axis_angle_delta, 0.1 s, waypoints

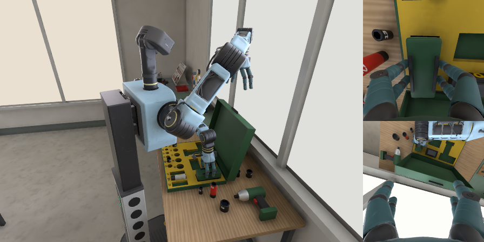R 491 -76 533, 0 0 -100, 0 100 0, 112, tips 19 -66 131, 19 66 131, -19 66 131, -19 -66 131. L 316 -102 60, 1 -9 -100, 30 95 -8, 51, tips 18 34 131, 19 -34 131, -19 -34 131, -19 33 131. Base. Camera -221 -790 812, 42 79 -45, 88 -48 -1

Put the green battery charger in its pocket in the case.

right position: 0.0 0.0 0.0; rotation: -0.31 -0.91 0.29 0.1
left position: -0.2 0.3 -0.1; gripper: 3.6; thumb: 0.0 -2.5 -0.7; index: 0.0 3.9 -1.4; middle: 0.0 4.0 -1.5; ring: 0.0 -3.8 -1.4
base: 0.1 0.0 0.0
